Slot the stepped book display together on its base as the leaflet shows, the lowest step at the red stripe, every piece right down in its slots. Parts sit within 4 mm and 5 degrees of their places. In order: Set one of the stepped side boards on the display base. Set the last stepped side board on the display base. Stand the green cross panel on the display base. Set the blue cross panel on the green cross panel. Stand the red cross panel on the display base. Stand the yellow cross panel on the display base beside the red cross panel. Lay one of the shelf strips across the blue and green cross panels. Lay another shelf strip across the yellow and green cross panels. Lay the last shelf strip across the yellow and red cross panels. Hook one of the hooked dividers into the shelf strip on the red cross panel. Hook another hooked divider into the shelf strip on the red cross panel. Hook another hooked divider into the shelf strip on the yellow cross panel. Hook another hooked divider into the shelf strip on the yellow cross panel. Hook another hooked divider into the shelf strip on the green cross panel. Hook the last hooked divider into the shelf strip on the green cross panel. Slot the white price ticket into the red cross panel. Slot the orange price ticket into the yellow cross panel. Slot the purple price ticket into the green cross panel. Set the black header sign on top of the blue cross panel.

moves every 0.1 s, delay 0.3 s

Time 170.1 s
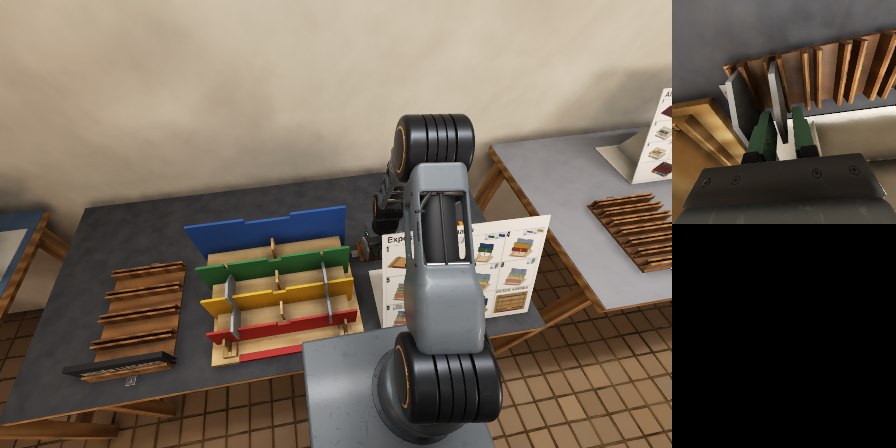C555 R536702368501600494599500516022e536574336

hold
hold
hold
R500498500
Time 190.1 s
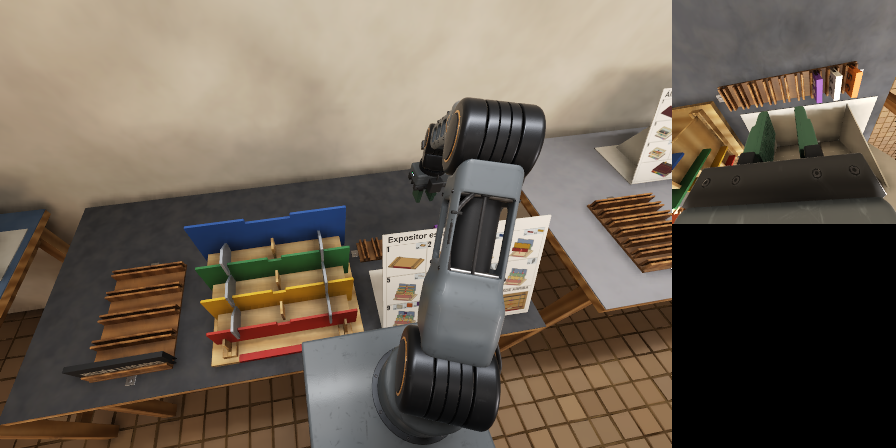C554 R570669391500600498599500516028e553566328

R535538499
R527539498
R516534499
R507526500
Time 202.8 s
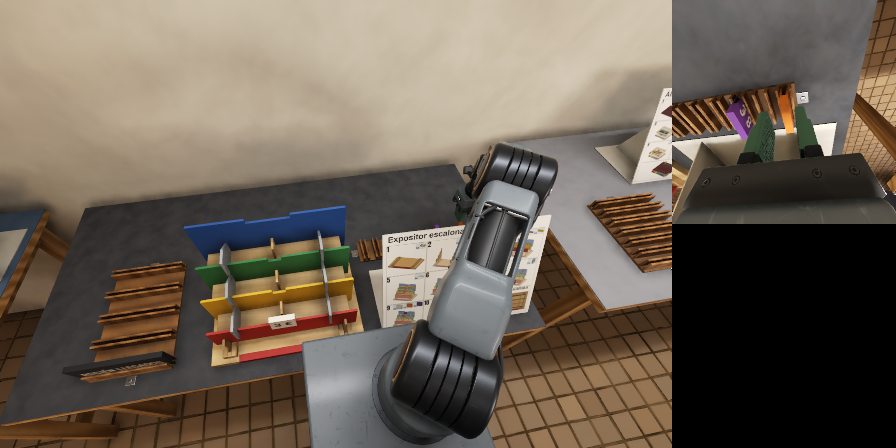C555 R603695392500600499599500516028e572591334

hold
hold
hold
R500511500
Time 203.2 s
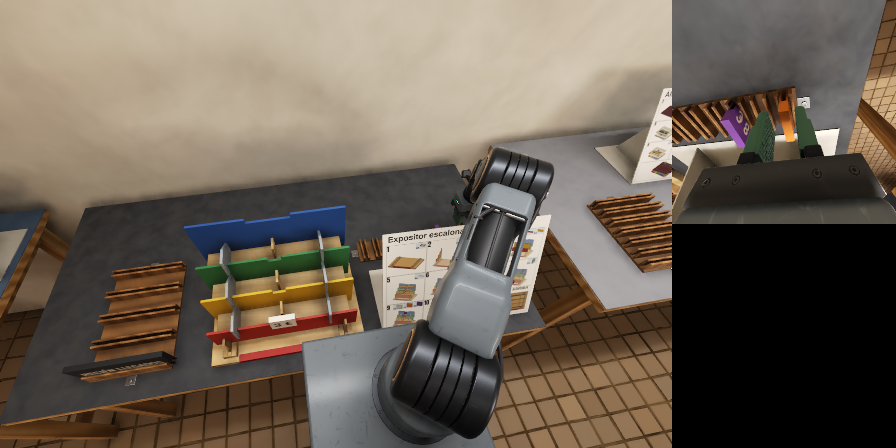C555 R603696392500600499599500516028e572592335

R500521500
R500523500
R500519500
R500512499
hold
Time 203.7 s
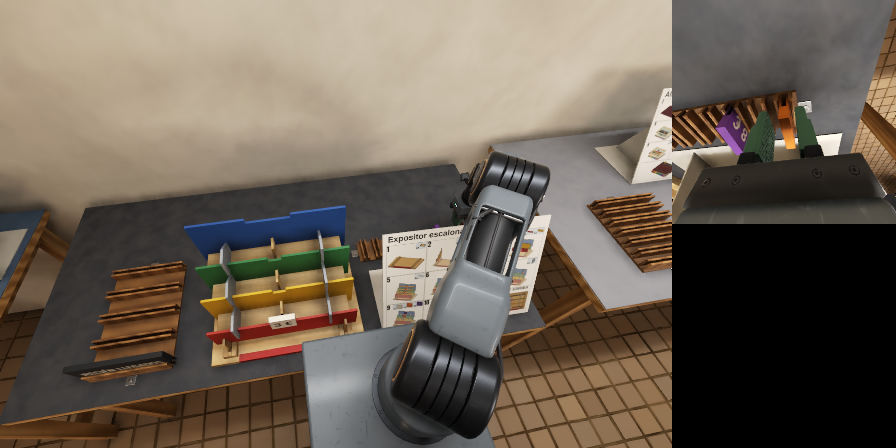C555 R603702392500600499599500516028e573597336

hold
R500499500500500500472
hold
hold
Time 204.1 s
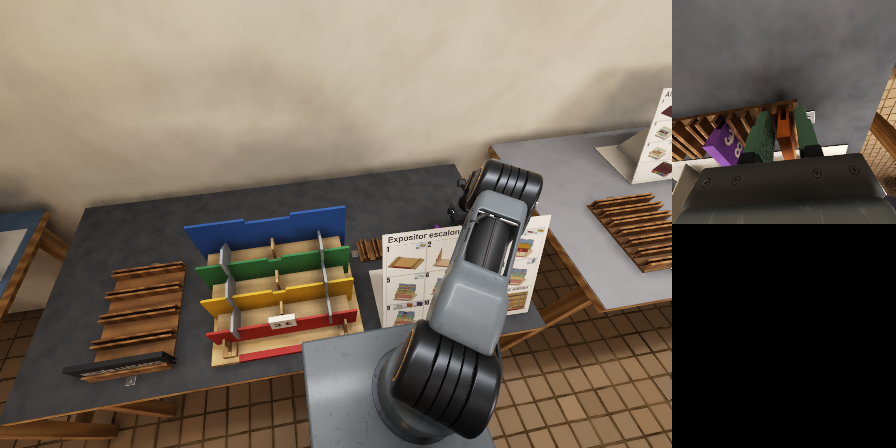C555 R603706392500600499599500516028e573599336

hold
hold
hold
hold
hold
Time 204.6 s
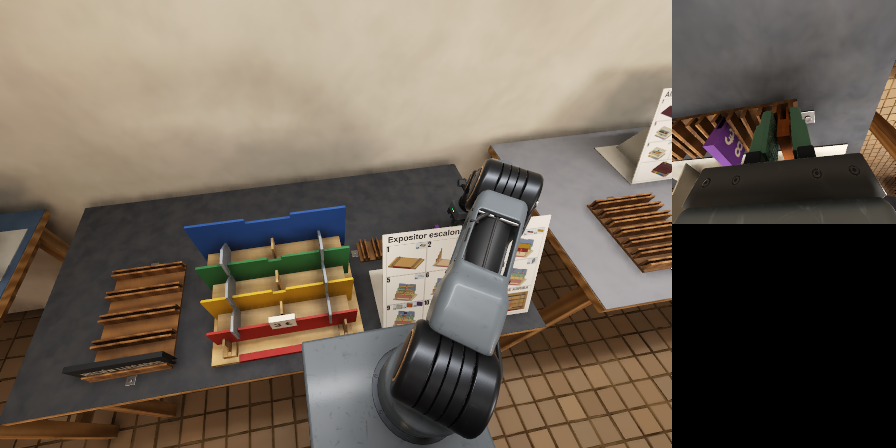C555 R603706392500600499599500516014e573599336

R500499500
R500491500
R500479500
R499465500
R498456499
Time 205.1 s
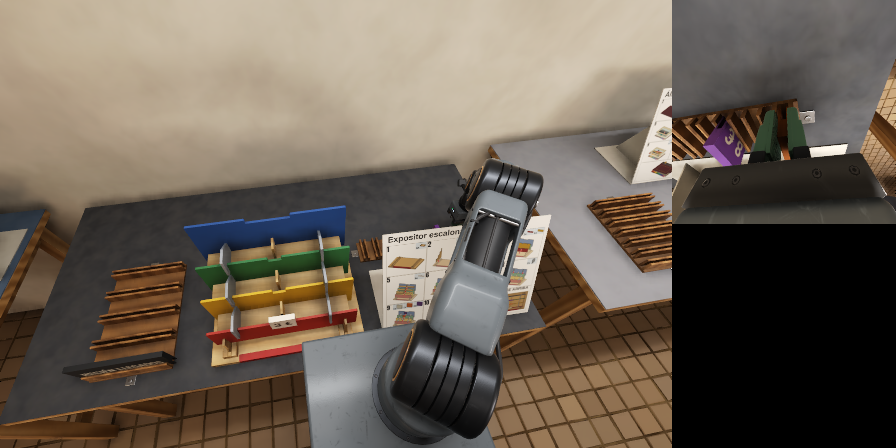C555 R603705392500600499599500516012e573598336

R497450498500501500500
R495447497
R492447495499503500500
R488448494499504501500
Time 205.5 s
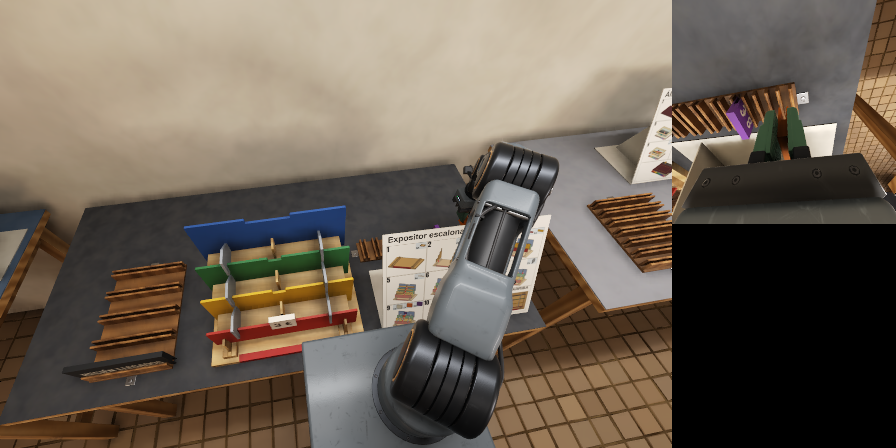C555 R602686392501600500599499515012e571584332

R484450492500505501500
R480452489500507500500
R474455486499509500500
R469459483499511501500
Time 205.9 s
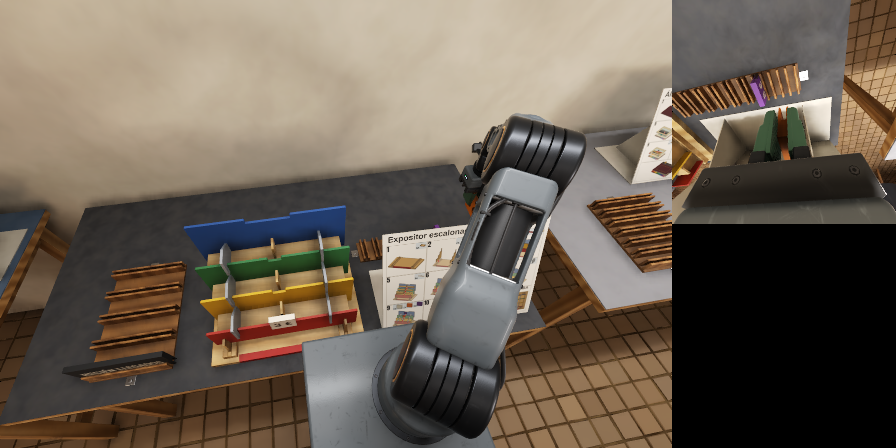C555 R597663389500600500600500510012e565568325

R464466480500513501500
R459473478500514500500
R456481477499515500500
R454488475499516501500
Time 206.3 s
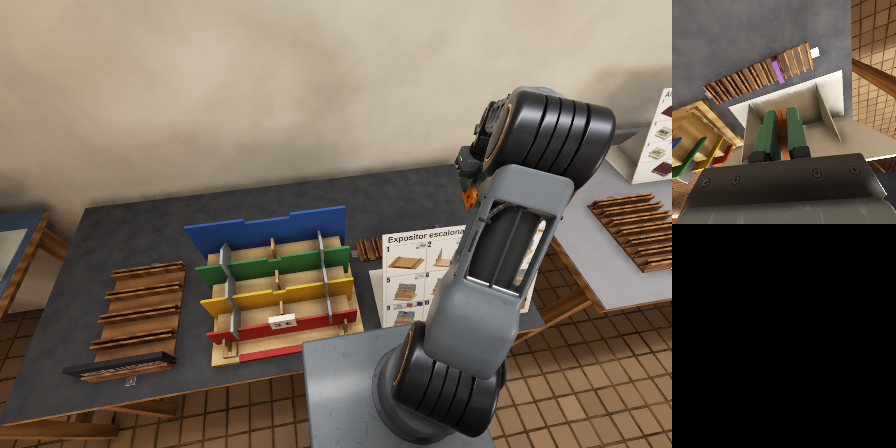C555 R584645382500600500600500493012e556553313

R453493474500517501500
R452496474500517501500
R451497474499517501500
R452498475499517501500
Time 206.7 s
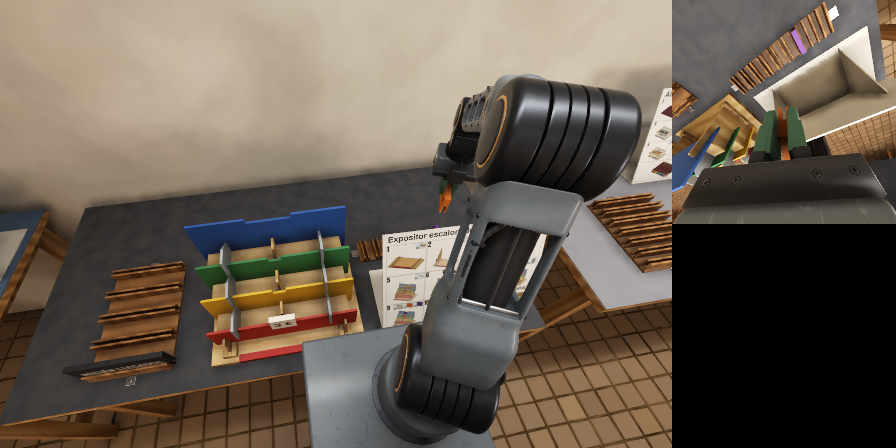C554 R564639371501600500595500469012e546544301

R452498474500517500500
R452498474500517500500
R452498474500517501500
R452498474499517501500
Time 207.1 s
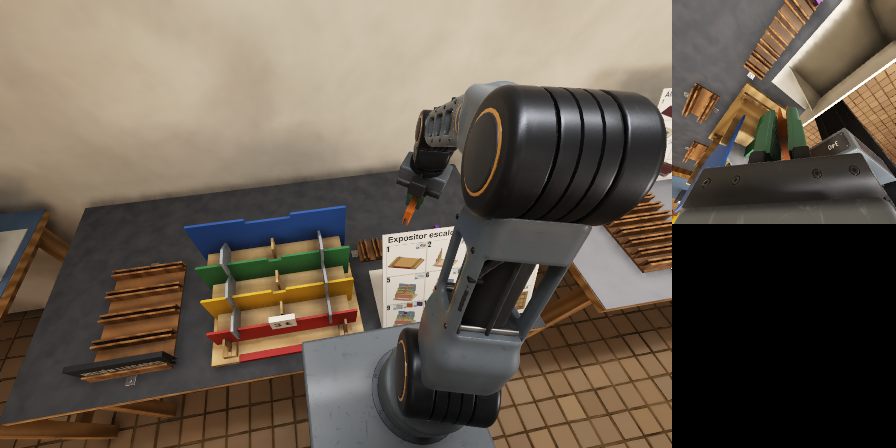C555 R543638360501600500584499446012e539539290

R452498474499517501500
R452498474500517501500
R452498474500517501500
R451499474499517501500
